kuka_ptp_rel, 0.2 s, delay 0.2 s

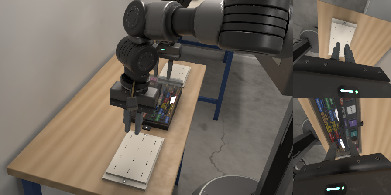R joints 108 4 -108 101 -71 14 113, 474 -30 132, 0 0 -100, 96 -27 0, 36. L joints 113 35 -121 93 -72 18 40, 564 318 152, 0 0 -100, 96 -26 0, 16. Torso joints 712. Camera 551 938 639, -2 -85 -53, -100 -1 7

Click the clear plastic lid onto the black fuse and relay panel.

R: PTP_REL {A1 2.44, A2 3.87, A3 0.83, A4 5.15, A5 -0.41, A6 1.11, A7 1.27}
L: PTP_REL {A1 -0.11, A2 -0.01, A3 -0.03, A4 -0.06, A5 0.07, A6 -0.05, A7 -0.04}
